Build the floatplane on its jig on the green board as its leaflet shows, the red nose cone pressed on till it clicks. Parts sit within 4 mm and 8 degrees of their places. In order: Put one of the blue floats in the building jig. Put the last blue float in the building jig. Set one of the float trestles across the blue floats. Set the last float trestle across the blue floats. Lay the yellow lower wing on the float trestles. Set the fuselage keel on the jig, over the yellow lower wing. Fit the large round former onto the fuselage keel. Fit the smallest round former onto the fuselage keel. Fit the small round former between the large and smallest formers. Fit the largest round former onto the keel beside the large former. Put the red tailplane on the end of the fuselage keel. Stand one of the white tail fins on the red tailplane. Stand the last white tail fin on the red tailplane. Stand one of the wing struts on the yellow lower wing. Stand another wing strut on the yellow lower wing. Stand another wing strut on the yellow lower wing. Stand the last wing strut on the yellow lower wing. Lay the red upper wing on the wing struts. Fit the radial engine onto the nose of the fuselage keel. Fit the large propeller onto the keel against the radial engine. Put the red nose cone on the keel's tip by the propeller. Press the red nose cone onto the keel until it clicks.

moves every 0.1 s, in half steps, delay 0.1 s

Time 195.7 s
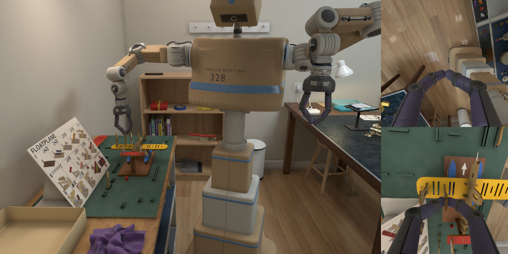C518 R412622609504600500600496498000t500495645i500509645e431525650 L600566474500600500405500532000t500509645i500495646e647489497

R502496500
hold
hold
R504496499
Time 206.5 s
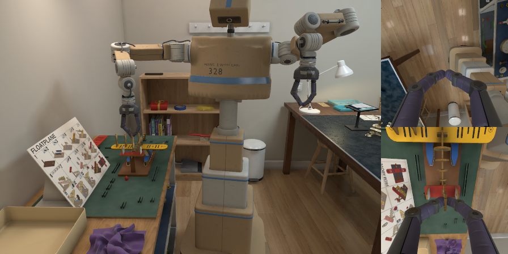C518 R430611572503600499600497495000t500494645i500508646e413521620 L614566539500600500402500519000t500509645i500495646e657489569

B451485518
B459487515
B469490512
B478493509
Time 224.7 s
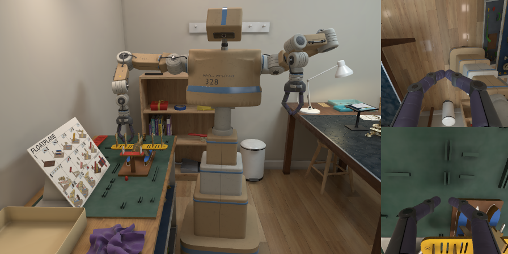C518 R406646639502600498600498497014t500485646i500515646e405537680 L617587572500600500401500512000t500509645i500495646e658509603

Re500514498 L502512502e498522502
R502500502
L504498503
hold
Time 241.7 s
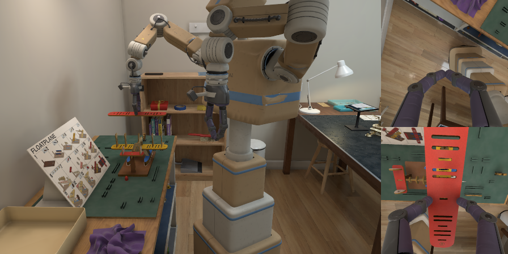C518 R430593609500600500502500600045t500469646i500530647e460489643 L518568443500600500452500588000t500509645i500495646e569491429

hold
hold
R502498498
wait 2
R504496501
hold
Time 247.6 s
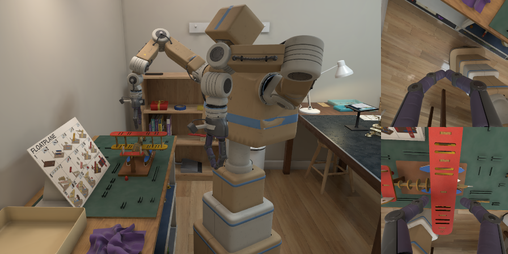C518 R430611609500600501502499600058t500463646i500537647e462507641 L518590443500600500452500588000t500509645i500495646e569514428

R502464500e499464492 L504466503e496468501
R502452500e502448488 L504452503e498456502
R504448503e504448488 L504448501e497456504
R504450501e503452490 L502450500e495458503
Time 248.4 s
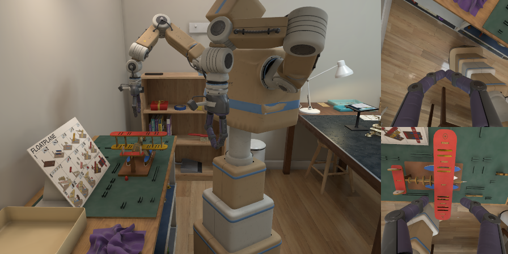C518 R430594609500600501503499600058t500463646i500537647e463490640 L518573443500600500452500588000t500509645i500495646e569498429

R502466500e494460489 L502466500e494464499
R502480500e491474491 L502482500e494478499
R502494500e495492493
hold
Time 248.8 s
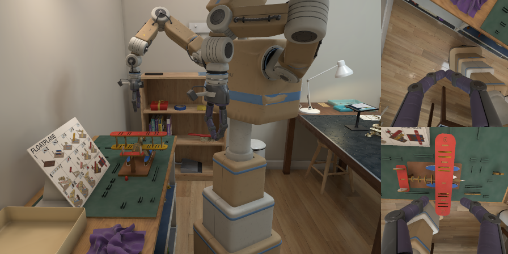C518 R430589609500600501502499600058t500463646i500537647e462482638 L518568443500600500452500588000t500509645i500495646e569491429

hold
hold
hold
B498497500
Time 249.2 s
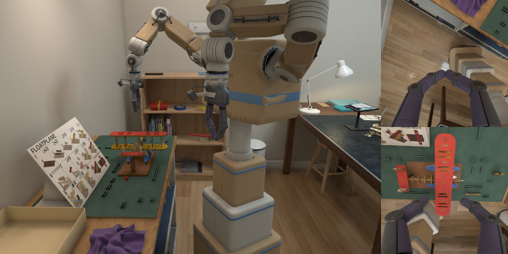C518 R430589609500600501502499600058t500463646i500537647e463482638 L518568443500600500452500588000t500509645i500495646e569491429

B494490500
B489481500
R503498509 B484472500
R502500510498500500500 B479464501
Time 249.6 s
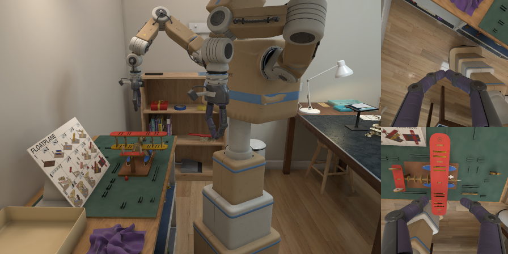C518 R431589613499600501502499600058t500463646i500537647e463482643 L519568447500600501452499588000t500509645i500495646e569491434

B476458501
B474454500
B472453500
B473454500
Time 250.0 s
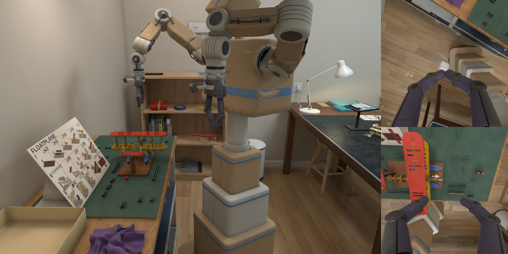C518 R431589637500600500502500600058t500463646i500537647e463482663 L519568471500600500452500588000t500509645i500495646e570491454

B475457500
B477460500
B480466500
B485474500
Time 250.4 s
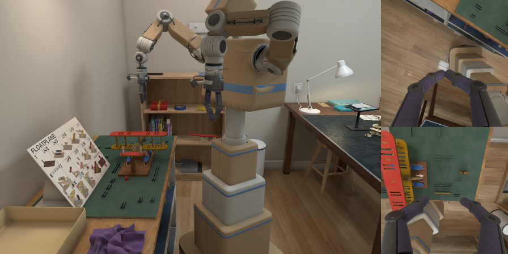C518 R431589658500600500502500600058t500463646i500537647e463482685 L519568492500600500452500587000t500509645i500495646e570491475

B491484500
hold
hold
hold
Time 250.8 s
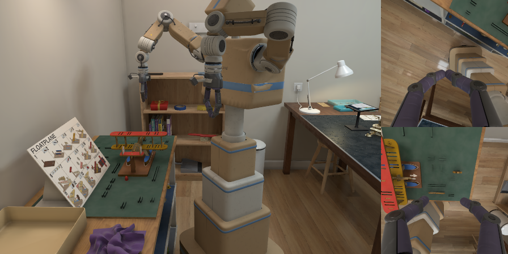C518 R431589664500600500502500600058t500463646i500537647e463482693 L519568499500600500452500587000t500509645i500495646e570491484

hold
hold
hold
hold
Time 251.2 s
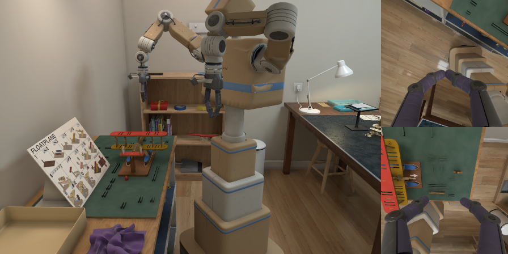C518 R431589664500600500502500600058t500463646i500537647e464482694 L520568499500600500452500588000t500509645i500495646e570491484

R502496498
hold
hold
hold
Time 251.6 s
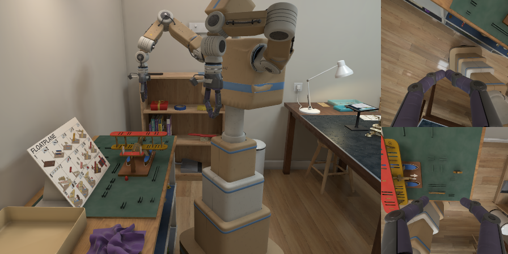C518 R431589664500600500502500600058t500463646i500537647e464482693 L520568499500600500452500587000t500509645i500495646e570491484

R501496504
R496492514500504502500
R488488526499508506500
R484484540499512508500
R480480554499516510500
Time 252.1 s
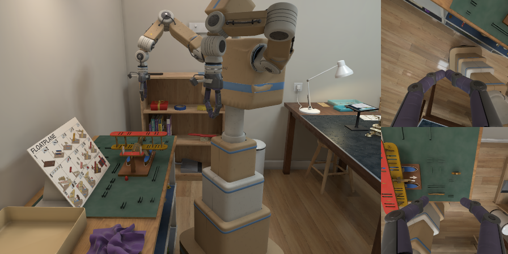C518 R430588666498600500505500600058t500463646i500537647e465482696 L520568498500600500452500587000t500509645i500495646e570491484

R478478567500520510500
R482478576499522510500
R485482583496524512500
R493490588496526512500
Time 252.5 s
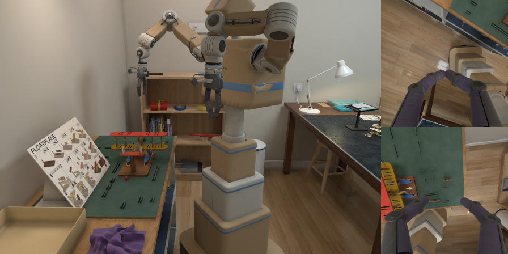C518 R425584680491600499519503598058t500463646i500537647e471482706 L520568499500600500452500587000t500509645i500495646e570491484

R503498587497526508500
R510510582493526505500
R519524578491526503500e537544560
R527540565490524500500e533560560
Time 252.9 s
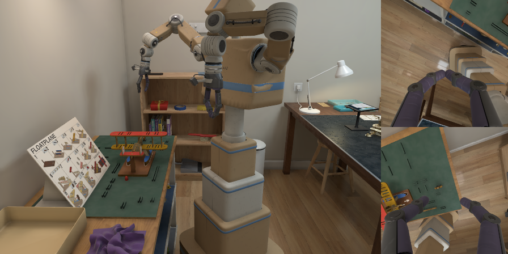C518 R423584699484599497538509592058t500463646i500537647e480486719 L520568499500600500452500587000t500509645i500495646e570491484

R533554548488520496500e526568553
R535564525487514494500e516574543
R534572505487508492500e509582536
R533576483487502490500e498584524
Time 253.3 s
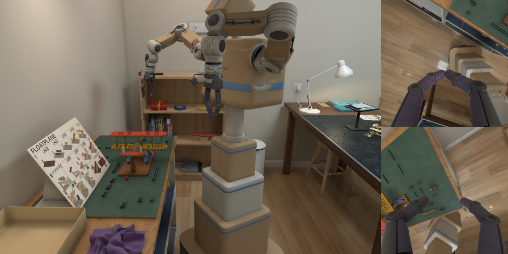C518 R429595710485598489551517584058t500463646i500537647e487500731 L520567499500600500452500587000t500509645i500495646e570491484

R530574464490496488500e484580510
R522568449492490489500e474576500
R515560442493484491500e467572491
R510548437495480491500
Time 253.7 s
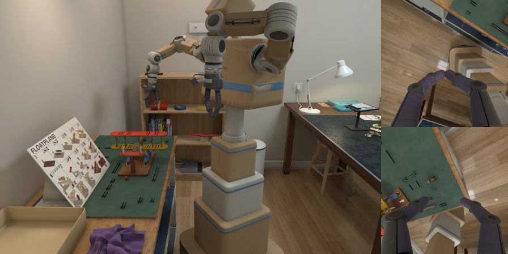C518 R435612703494598480551520584058t500463646i500537647e484518734 L520568499500600500452500587000t500509645i500495646e570491484

R506540436499476494500
R497526441503474496500e454540469
R492518448506474499500e449532464
R484508457508474501500e449506460 Le496502499
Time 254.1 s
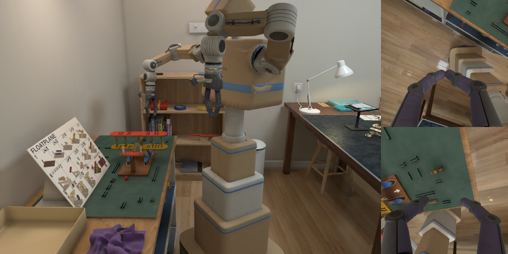C518 R436622689503598479537519591058t500463646i500537647e475529729 L519567499500600500452500587000t500509645i500495646e570491484

R481498465510474503500e449494460
R475488476514474504500e454488459
R474486484515478506500e459488461
R475482490513482506500e465486466
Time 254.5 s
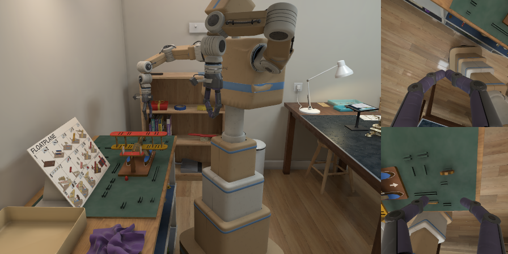C518 R432623682505599487518512598058t500463646i500537647e466529721 L520568499500600500452500587000t500509645i500495646e570491484

R477480494513484506500e472484470
R480482499511486506500e478484474
R484482500509490505500
R490486500508494503500
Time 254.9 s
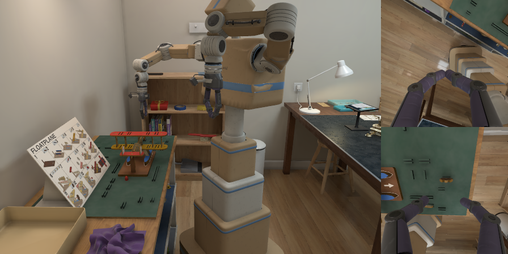C518 R426620681502600496505504600058t500463646i500537647e461526715 L519568499500600500452500587000t500509645i500495646e570491484

R494492501506496503500
R498494500
hold
hold
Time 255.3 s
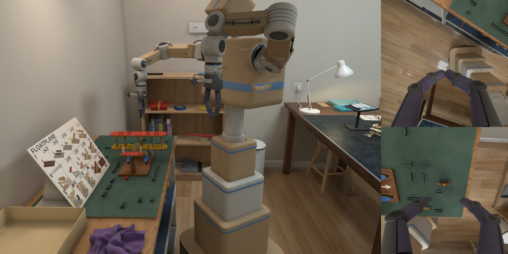C518 R424618681500600500502500600058t500463646i500537647e459525713 L520568499500600500452500587000t500509645i500495646e570491484

hold
R504526501t500499500i500501500
R504558501
R504582501
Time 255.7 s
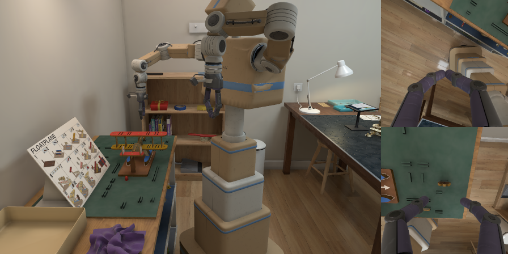C518 R424622681500600500502500600059t500462646i500538647e459525713 L520568499500600500452500587000t500509645i500495646e570491484

R502592498
R502584498e483534467
R504560501498500502500
R504532501
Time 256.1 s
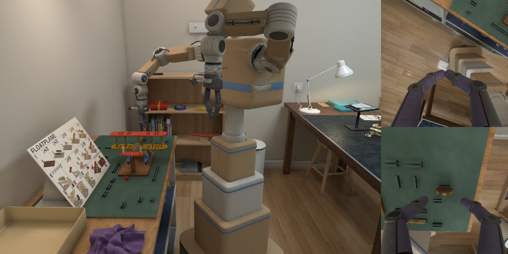C518 R424641681501600500502500600060t500462646i500538647e456533707 L519568499500600500452500587000t500509645i500495646e570491484

hold
hold
hold
R504516499
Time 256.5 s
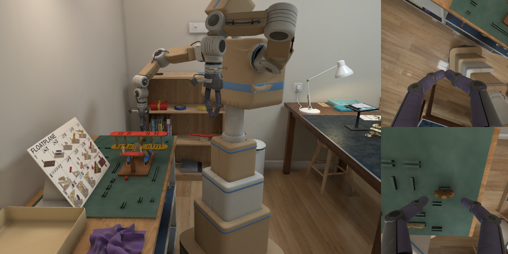C518 R424644681500600500502500600060t500462646i500538647e455535705 L520568499500600500452500587000t500509645i500495646e570491484

R507536497
R505546497
R504544499
R504526501
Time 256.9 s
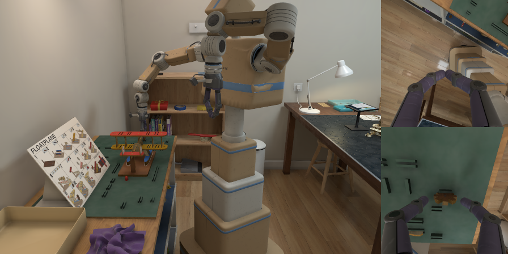C518 R424652681501600500502500600060t500462646i500538647e455539702 L519568499500600500452500587000t500509645i500495646e570491484

hold
R502498500
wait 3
Rt500505500i500495500
hold
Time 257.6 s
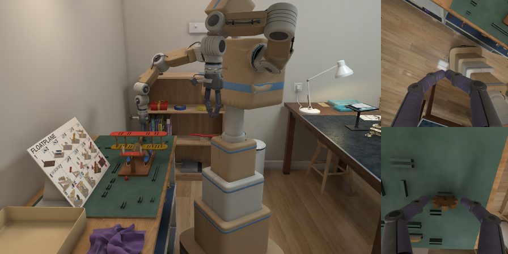C518 R425655681500600500502500600060t500462646i500538647e454542701 L520568499500600500452500587000t500509645i500495646e570491484

Rt500505500i500495500
Rt500505500i500495500
Rt500505500i500495500
Rt500505500i500495500
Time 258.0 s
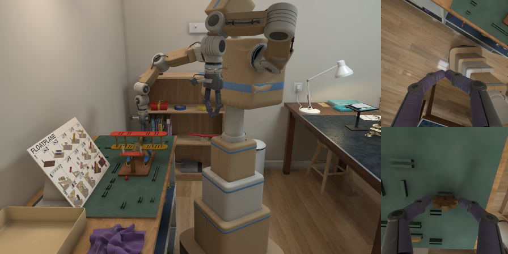C518 R425654681500600500502500600049t500468646i500533647e454542701 L520568499500600500452500587000t500509645i500495646e570491484

Rt500502499i500497499
Rt500507498i500489497
Rt500512496i500482495
Rt500514496i500480494
Ri500480495
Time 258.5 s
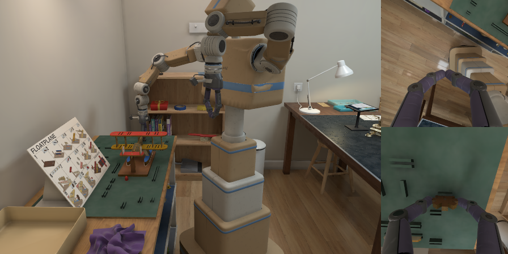C518 R424654681500600500502500600043t500471646i500530646e454542701 L520568499500600500452500587000t500509645i500495646e570491484

hold
R502488498
R502472498
R502468500
hold
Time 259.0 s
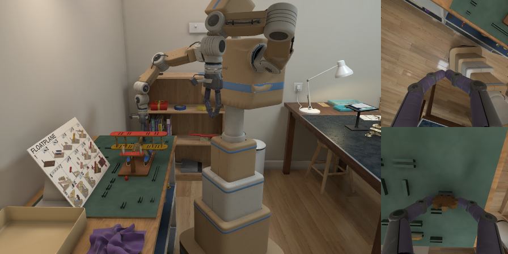C518 R424652681500600500502500600043t500471645i500530646e455540702 L519568499500600500452500587000t500509645i500495646e570491484

hold
hold
R506488475502520500500
R510480449502540500500
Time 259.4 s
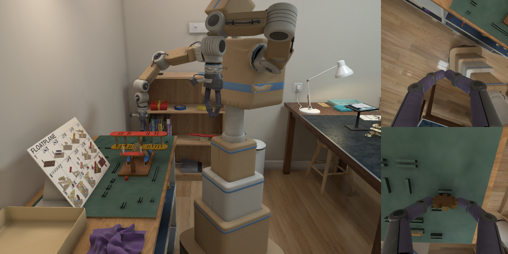C518 R424650681500600500502500600043t500471645i500530646e455539703 L520568499500600500452500587000t500509645i500495646e570491484

R512478437500554500500
R512478435500562500500
R511480439500564500500
R511480441500564500500
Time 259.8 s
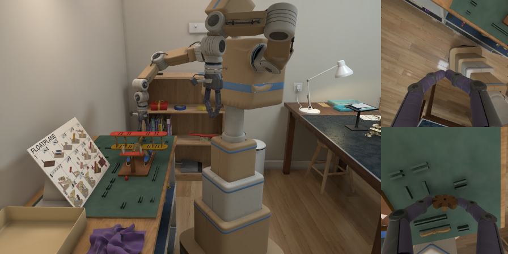C518 R426646669500600500539500592043t500471645i500530646e453539699 L520568499500600500452500587000t500509645i500495646e570491484

R510482445500564500500
R510482447500566502500
R510480445500566500500
R508480445500566500500
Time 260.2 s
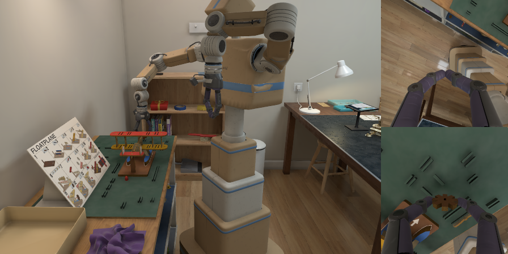C518 R428643656499600500578501563043t500471645i500530646e451541694 L520568499500600500452500587000t500509645i500495646e570491484

R509480439498566500500e488502458
R510478437498564500500
R509478441500556500500
R510482449500544500500
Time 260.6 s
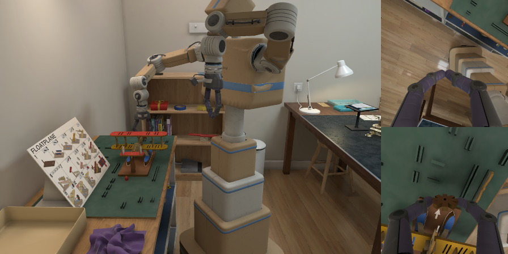C518 R430639643499600499598501519043t500471645i500530646e449541686 L520568499500600500452500587000t500509645i500495646e570491484

R507488467500526500500
hold
hold
hold
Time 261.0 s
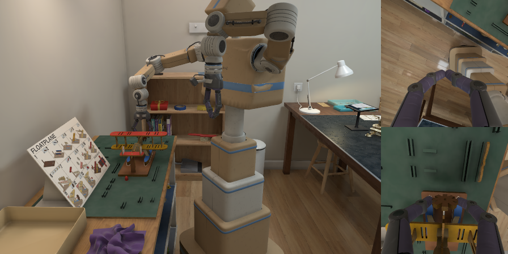C518 R431637636499600500600501498043t500471645i500530646e448542680 L520568498500600500452500587000t500509645i500495646e570491484

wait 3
R502498502
R502496502500502502500
R502496502
R502498502500500500500
